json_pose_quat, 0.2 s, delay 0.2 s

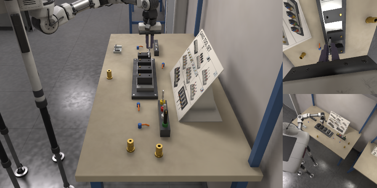R 708 -261 1036, 0 1 -100, -93 36 0, 11. Base. Camera 122 -1378 1610, 35 74 -57, 90 -44 0
{"arm": {"position": [0.708, -0.261, 1.036], "rotation": [0.003, -0.566, 0.825, 0.003], "gripper": 0.011}, "base": [0.000, 0.000, 0.000]}

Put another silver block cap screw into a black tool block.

{"arm": {"position": [0.707, -0.263, 1.029], "rotation": [0.003, -0.569, 0.822, 0.003], "gripper": 0.000}}
